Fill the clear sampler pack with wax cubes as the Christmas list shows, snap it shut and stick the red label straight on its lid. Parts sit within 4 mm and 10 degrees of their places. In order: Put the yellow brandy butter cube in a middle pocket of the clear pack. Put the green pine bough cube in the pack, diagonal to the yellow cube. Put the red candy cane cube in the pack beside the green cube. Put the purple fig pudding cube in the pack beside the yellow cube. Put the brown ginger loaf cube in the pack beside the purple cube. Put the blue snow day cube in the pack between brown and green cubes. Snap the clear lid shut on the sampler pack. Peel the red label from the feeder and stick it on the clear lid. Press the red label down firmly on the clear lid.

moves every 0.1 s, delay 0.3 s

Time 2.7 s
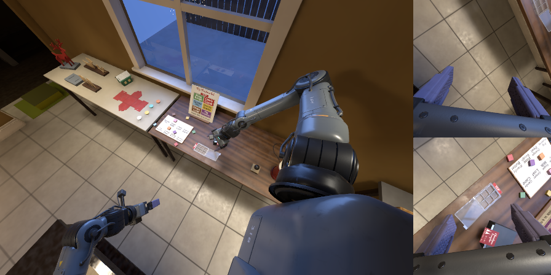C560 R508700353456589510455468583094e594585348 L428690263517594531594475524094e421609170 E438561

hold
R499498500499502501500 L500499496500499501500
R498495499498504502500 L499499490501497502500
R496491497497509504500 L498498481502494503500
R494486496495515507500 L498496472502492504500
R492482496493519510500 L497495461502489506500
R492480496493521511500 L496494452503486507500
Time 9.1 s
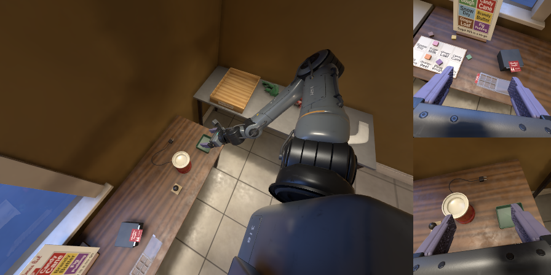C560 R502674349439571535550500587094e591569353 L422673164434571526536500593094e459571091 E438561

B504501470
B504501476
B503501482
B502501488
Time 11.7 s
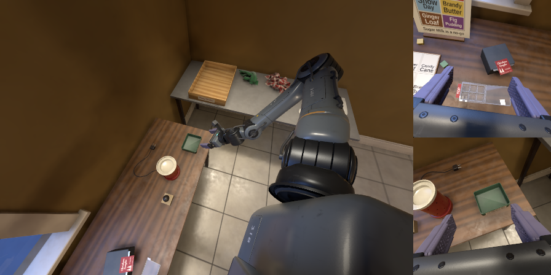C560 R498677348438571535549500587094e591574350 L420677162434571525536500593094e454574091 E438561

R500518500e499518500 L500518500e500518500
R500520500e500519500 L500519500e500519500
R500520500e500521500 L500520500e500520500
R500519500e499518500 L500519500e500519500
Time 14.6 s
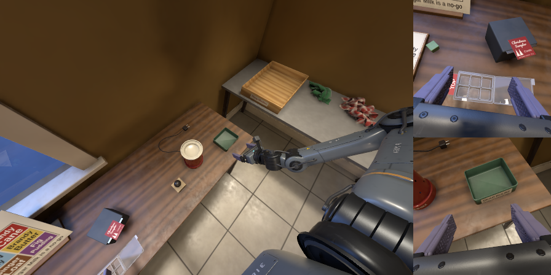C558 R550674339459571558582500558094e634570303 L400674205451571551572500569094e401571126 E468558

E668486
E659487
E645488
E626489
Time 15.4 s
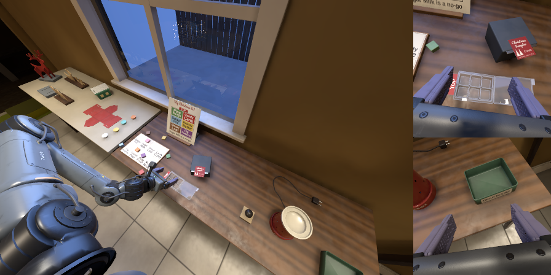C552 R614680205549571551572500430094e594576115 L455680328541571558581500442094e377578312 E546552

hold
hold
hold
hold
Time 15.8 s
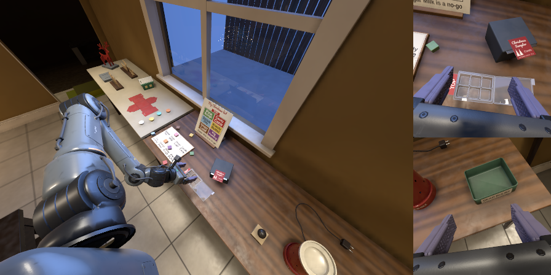C550 R599679176561571536551500414094e556575095 L477678336555571545564500423094e397576341 E559551

hold
L499502507500499500493
L498504517500498500478
L497507531500496500500
L496510544500494500469
L494512555500493500500
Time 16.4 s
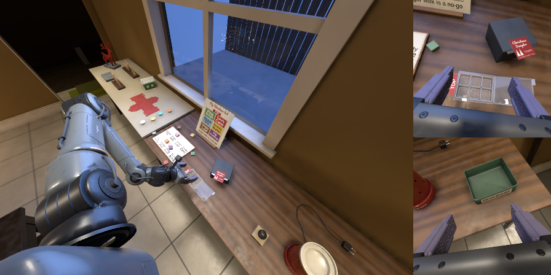C550 R598679175561571536550500414094e555575094 L478679337555571545563500423094e398576342 E559551

L493513561500492500474
L493513563500492500500
L494513562500492500500
L493514562500492501500
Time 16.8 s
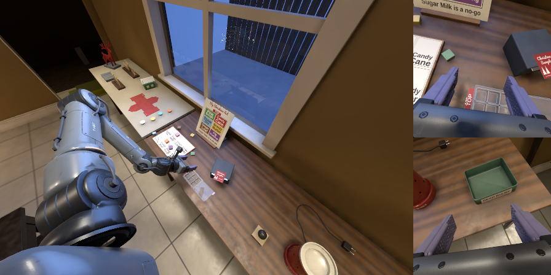C550 R598679175561571536550500414094e555575094 L475684359551570550571500429064e398572342 E559551

L493514562500492501500
L493513562500492500500
L494513561500492500500
L494513556500492501500
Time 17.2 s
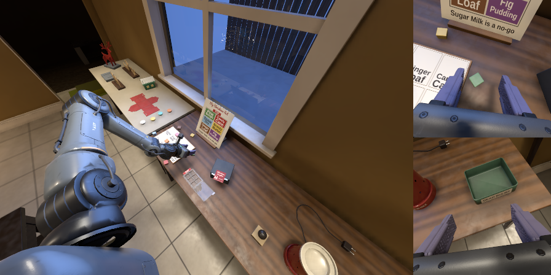C550 R598679175561571536550500414094e555575094 L473689384545570555578500437060e400575343 E559551

L495511548500493500500
L496507535500495500500
L497505520
L499502509
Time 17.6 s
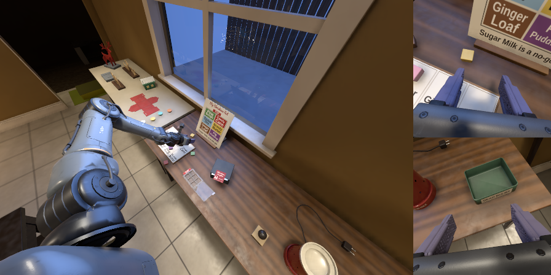C550 R598679175561571536550500414094e555575094 L470695411537571560585500447060e405584345 E559551

hold
hold
hold
L502504504500501500496
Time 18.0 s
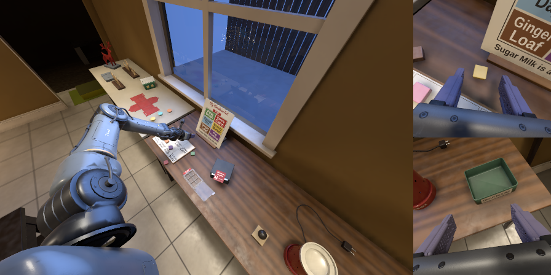C550 R598679175561571536550500414094e555575094 L468698422535571561587499451060e409589346 E559551

L504509508500502500490
R500500500 L507514512500503500500
L508516515500504500500
L508515513
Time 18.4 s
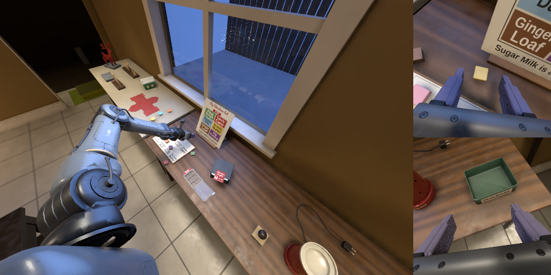C550 R598679175561571536550500414094e555575094 L469699423535571561587500450060e409590346 E559551

L505510509
L502505504
hold
L500500500
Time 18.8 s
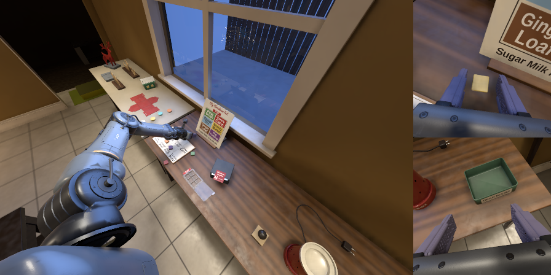C550 R598679175561571536550500414094e555575094 L472705429538571559585499447050e416599346 E559551

L500500500500500500476
hold
hold
hold
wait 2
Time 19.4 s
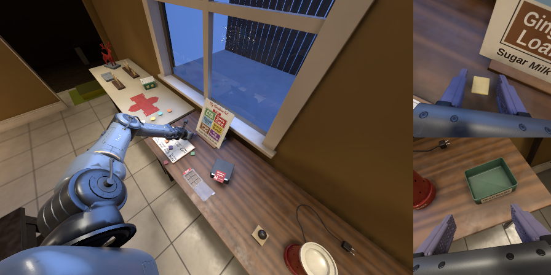C550 R598679175561571536550500414094e555575094 L472706429538571559585499447050e417600346 E559551

hold
hold
L500500500500500500497
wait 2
L500493500
L501485497
L502478485501502500500
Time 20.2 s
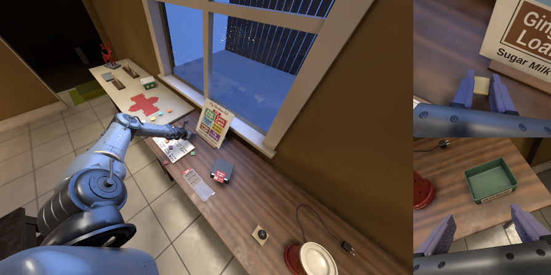C550 R598679175561571536550500414094e555575094 L472706429538571559585499447028e417600346 E559551

L503475470500503500500
L505479455500504500500
L507485444500506500500
L507491438499507500500
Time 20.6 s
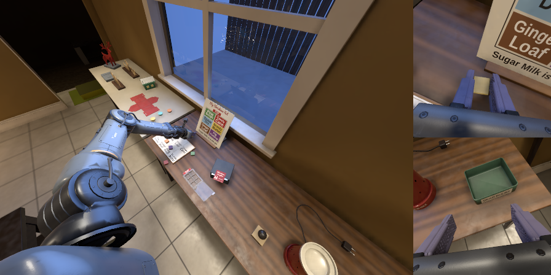C550 R598679175561571536550500414094e555575094 L473700426539570560584500446028e413595346 E559551

L507494438499506500500
L508496439500506500500
L508498438500506500500
L507499438500507500500
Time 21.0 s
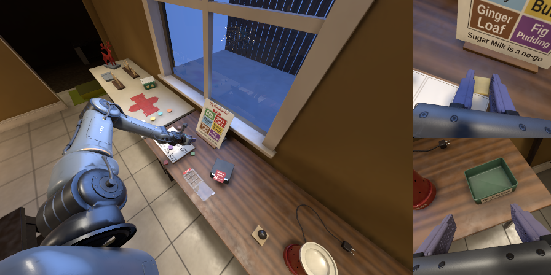C550 R598679175561571536550500414094e555575094 L475693403543571556579500439028e404582345 E559551

L508500439500507499500
L508502439500506499500
L508505440500506500500
L506510447500505500500
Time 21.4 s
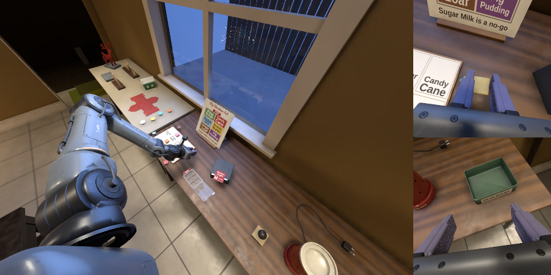C550 R598679175561571536550500414094e555575094 L479691376548571552573500432028e401578344 E559551

L505514456500504500500
L504515473500503500500
L502514488
L500508497
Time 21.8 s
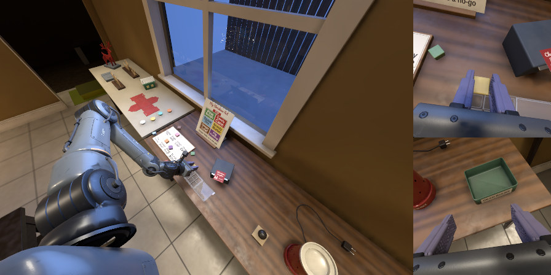C550 R598679175561571535550500414094e555575094 L482693350552571548567500426028e402586343 E559551

L500503500
hold
hold
L500502500500501500500
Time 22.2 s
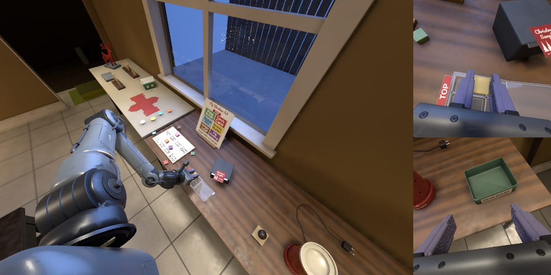C550 R598679175561571536550500414094e555575094 L483699342553571546565500424028e404594342 E559551

L500505501
L500507500
L500508500
L500507500e504504502
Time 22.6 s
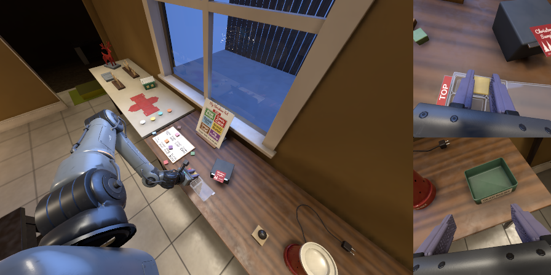C550 R598679175561571536550500414094e555575094 L483699342554571546565500424028e404594342 E559551

L500506500500500500510
hold
R500500500
hold
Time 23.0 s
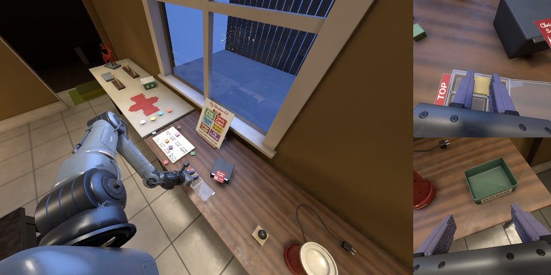C550 R598679175561571536550500414094e555574095 L483703342554571546565500424028e406596342 E559551

hold
hold
hold
hold
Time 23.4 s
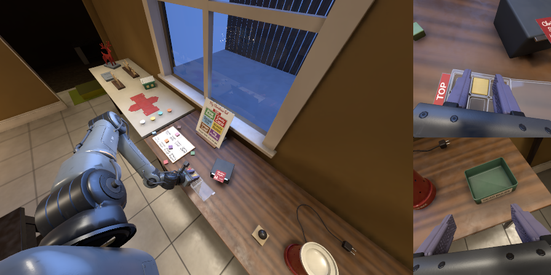C550 R598678175561571536550500414094e555574095 L483703342554571546565500424038e406596342 E559551

L499494499
L497486500500499500503
L495481508499493500500
L493479518497487501508
L494486529496482502500
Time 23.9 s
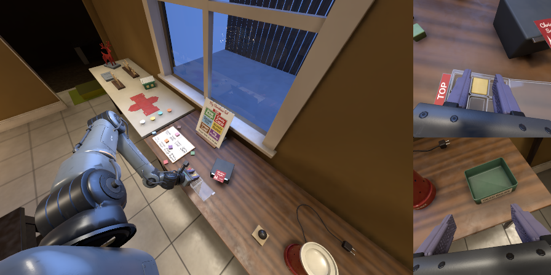C550 R598678175561571536550500414094e555574095 L483701342554571546565500424038e405595342 E559551

L494495537496477502503
L494500539495475502500
L494503539495474502500
L493505540495474502500
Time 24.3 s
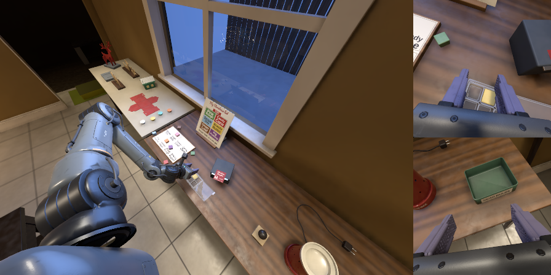C550 R598678175561571536550500414094e555574095 L480694352541574553580498440049e403587343 E559551

L493506538495475502500
L493506534496477503500
L494506528496480503500
L496505518497486502500
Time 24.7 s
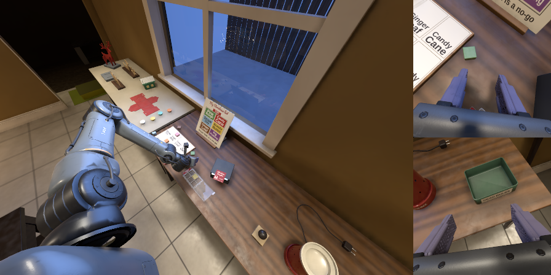C550 R598678175561571536550500414094e555574095 L477695370517579559597497475049e406586345 E559551

L497503510498492501500
L498502504
hold
L500501499
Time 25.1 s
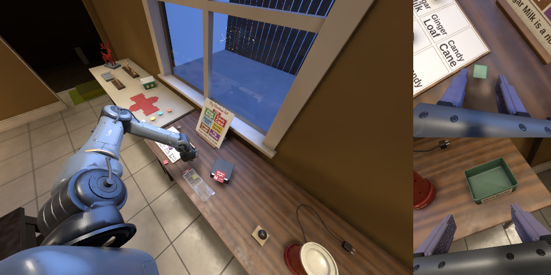C550 R598678175561571536550500414094e555574095 L475697380500582558600500501049e412592346 E559551

hold
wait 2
L500504503500499500497
L500509506500499500493
L500514509
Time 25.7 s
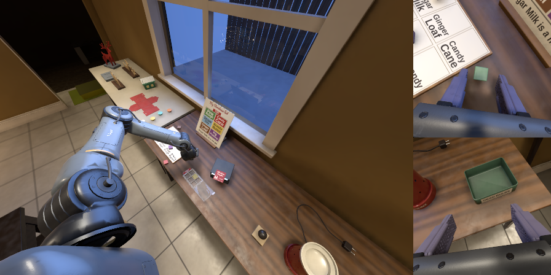C550 R598678175561571536550500414094e555574095 L475698381499582557600500503049e413592347 E559551

L499516511500499500500
L499514510
L500510507
L500504504
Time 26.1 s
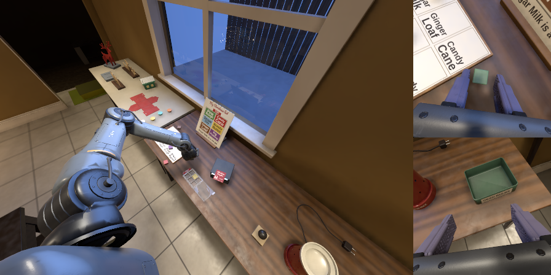C550 R598678175561571536550500414094e555574095 L475701384498582557600500504042e414595347 E559551

hold
hold
L500500500500500500484
hold
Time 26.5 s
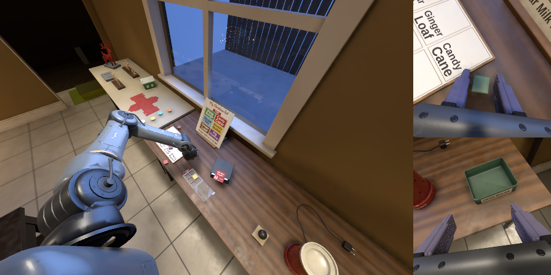C550 R598678175561571536550500414094e555574095 L474706387497582557600500504042e416597346 E559551

hold
hold
hold
hold
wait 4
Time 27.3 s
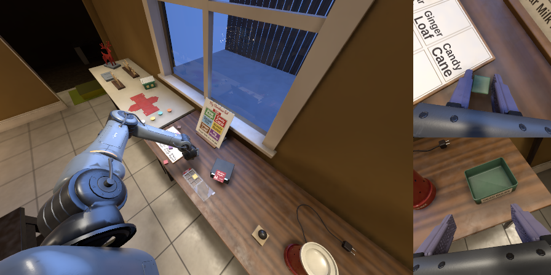C550 R598678175561571536550500414094e555574095 L474706387497582557600500504029e416597346 E559551

L500493500
L500485498500502500500
L499479490500507500500
L498477479500513500500
L497482467500520500500
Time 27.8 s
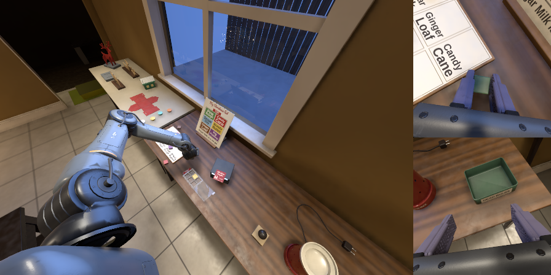C550 R598678175561571536550500414094e555574095 L474704387498582557600500504028e416597346 E559551

L497489459500525500500
L496494455499527500500
L497495454499527500500
L497496454500527499500
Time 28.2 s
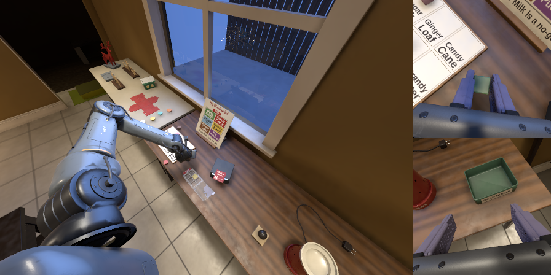C550 R598678175561571536550500414094e555574095 L474695375511582556598500480028e408586346 E559551

L496499455500526499500
L496504461500523500500
L498508468501519500500
L499512480500512499500
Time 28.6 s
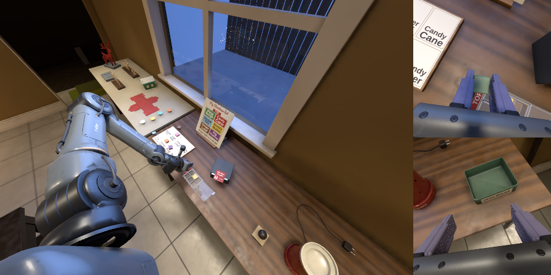C550 R598678175561571536550500414094e555574095 L472693355533582546582500442028e401577343 E559551

L500514491500505499500
L500509498500502500500
hold
hold
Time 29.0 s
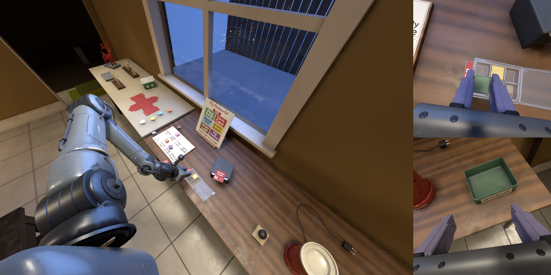C550 R598678175561571536550500414094e555574095 L471697343543582537566500425028e400578343 E559551

hold
L500502500
L500505500
L500508500
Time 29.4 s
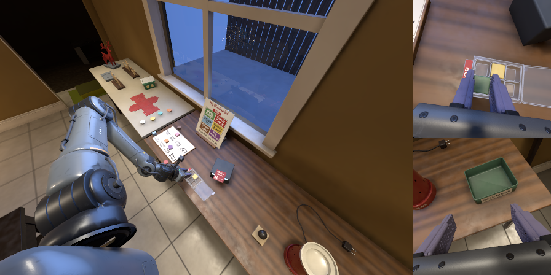C550 R598678175561571536550500414094e555574095 L471699343544582537565500424028e400580343 E559551

L499508500
L500507500
L500506500501500500510
hold
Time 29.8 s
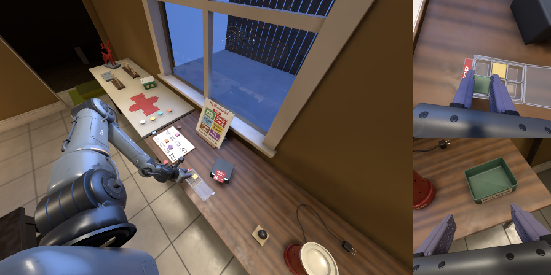C550 R598678175561571536550500414094e555574095 L471701343544582537565500424028e401582343 E559551

hold
L500500500
hold
hold
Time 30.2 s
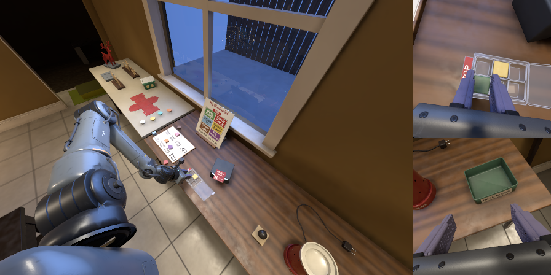C550 R598678175561571536550500414094e555574095 L471703343544582538565500424028e401584343 E559551

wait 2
L499494499
L497487499500500500507
L491479502500501500500
L483474505500503499520
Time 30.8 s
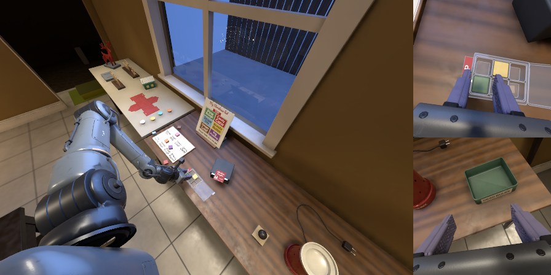C550 R598678175561571536550500414094e555574095 L471703343544582538565501424038e401584343 E559551

L469479513500507498500
L457489521501510498520
L452497524502512498500e493477494
L452502524501512497500
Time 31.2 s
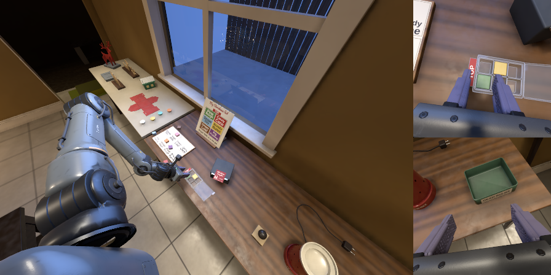C550 R598678175561571536550500414094e555574095 L467694344545581537563500423040e399574342 E559551

L453504524501512497500
L453506524501512498500
L460507521501510498500
L468508516501508498500
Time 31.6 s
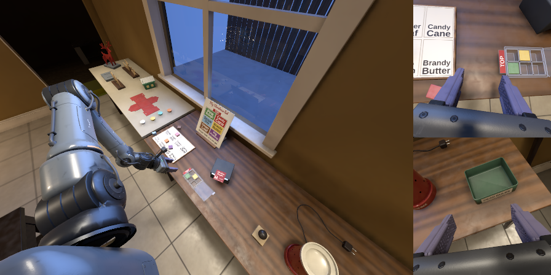C550 R598678175561571536550500414094e555573095 L447692354553579530549499413060e396563340 E559551

L479507509501505499500
L488505506501503500500
L494503504
L499501501500500500500
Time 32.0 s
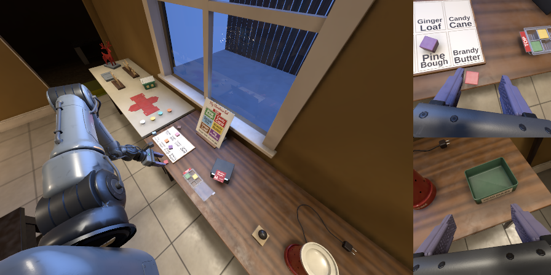C550 R598678175561571536550500414094e555573095 L429695363560577522535499406060e396567341 E559551

hold
hold
L503504502500498500496
L507509504500496500490
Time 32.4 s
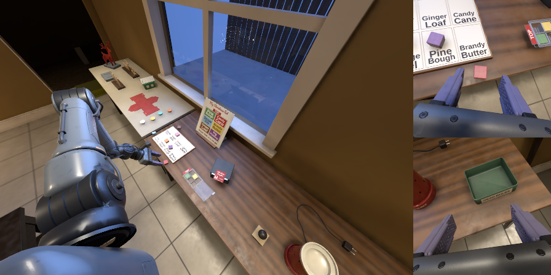C550 R598678175561571536550500414094e555574095 L425696364561577521532500405060e396569341 E559551

L512515505500495500500
L514519507500494500500
L513517506500496500500
L509511504
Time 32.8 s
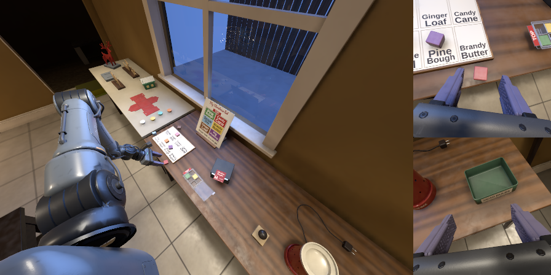C550 R598678175561571536550500414094e555574095 L427698365560577522535500406060e397571341 E559551

L504505503
hold
hold
L500500499500500500475
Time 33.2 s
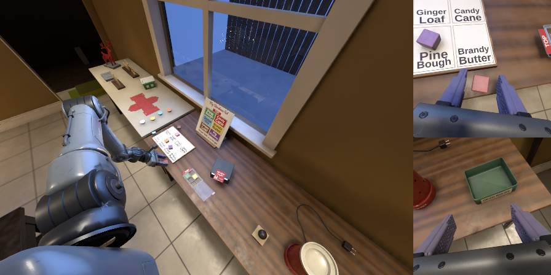C550 R598678175561571536550500414094e555573095 L432705368559577526540500408050e397577342 E559551

hold
hold
hold
hold
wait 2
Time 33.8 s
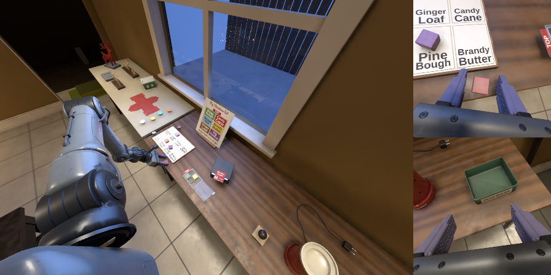C550 R598678175561571536550500414094e555573095 L433705368559577526540500408050e398578342 E559551

hold
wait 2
L500495500
L501488500500499500500
L509479497500498500500
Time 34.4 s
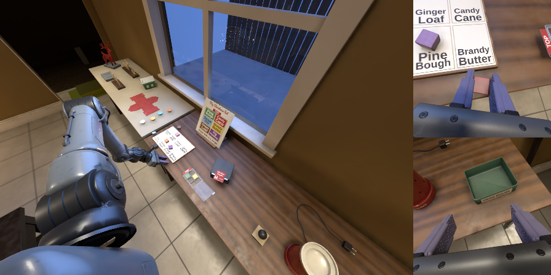C550 R598678175561571536550500414094e555573095 L433705368559577526540500408028e398578342 E559551

L519475492500496500500
L533479487500494500500
L544486481500492500500
L550491479500491500500
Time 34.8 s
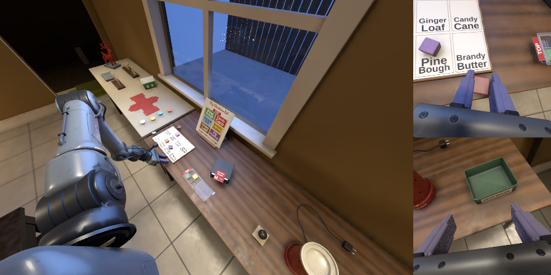C550 R598678175561571536550500414094e555573095 L435699367558577527542500409028e397572341 E559551

L550494479500491500500
L550497479500491500500
L549500479500491500500
L542505482499493500500
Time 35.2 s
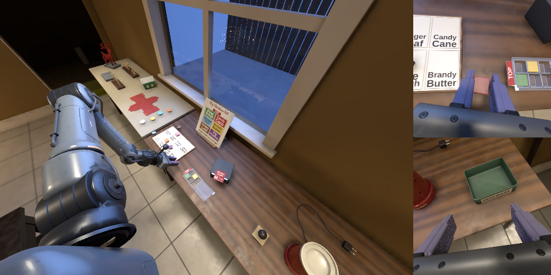C550 R598678175561571535550500414094e555574095 L455693359554577534553500415028e397566341 E559551

L532510486500495500500
L518513492500497500500
L507512497
L501507500500499500500
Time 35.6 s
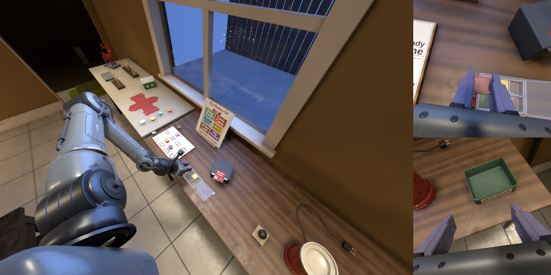C550 R598678175561571535550500414094e555574095 L475694350550577540563500422028e399576343 E559551

hold
hold
hold
L500503500
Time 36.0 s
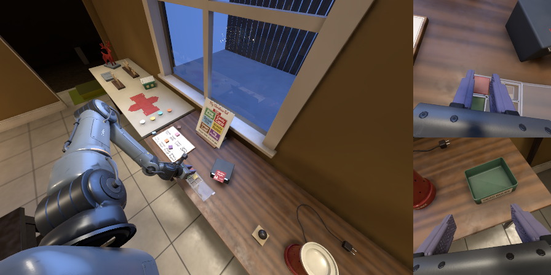C550 R598678175561571536550500414094e555574095 L478698349548577542565500424028e402584343 E559551

L500506500501500499500
L500507500
L499508500
L499507500
L500506500500500500510
